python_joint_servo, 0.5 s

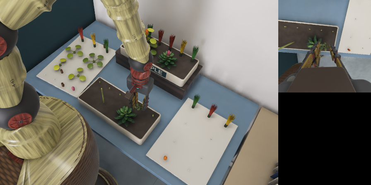R joints 20 9 46 109 -2 16 -26, 409 -138 185, 1 -1 -100, 14 -99 1, 34. Torso joints 380. Base. Camera -54 -436 1053, 48 32 -82, 58 -81 3
arm.servo_j([0.345, 0.150, 0.800, 1.906, -0.038, 0.272, -0.451])
arm.gripper.move(0.034)
torso.move(0.380)
base.move(0.000, 0.000, 0.000)

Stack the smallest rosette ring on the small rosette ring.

arm.servo_j([0.237, 0.087, 0.830, 1.994, -0.023, 0.226, -0.293])
arm.gripper.move(0.028)
